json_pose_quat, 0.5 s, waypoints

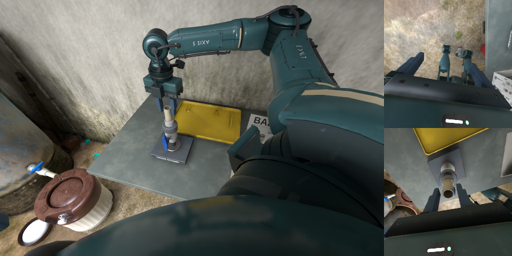R 434 -281 1007, -1 0 -100, -92 -39 1, 40. L 313 163 1097, 0 0 -100, 0 -100 0, 110. Base. Head -45 46. Camera 86 -57 1335, 49 -49 -72, -71 -71 0
{"right": {"position": [0.434, -0.281, 1.007], "rotation": [0.002, 0.833, -0.553, -0.004], "gripper": 0.040}, "left": {"position": [0.313, 0.163, 1.097], "rotation": [0.001, 1.000, 0.000, 0.000], "gripper": 0.110}, "base": [0.000, 0.000, 0.000], "head": [-0.784, 0.804]}

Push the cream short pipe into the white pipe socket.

{"right": {"position": [0.429, -0.281, 1.041], "gripper": 0.058}, "left": {"position": [0.313, 0.163, 1.096]}}
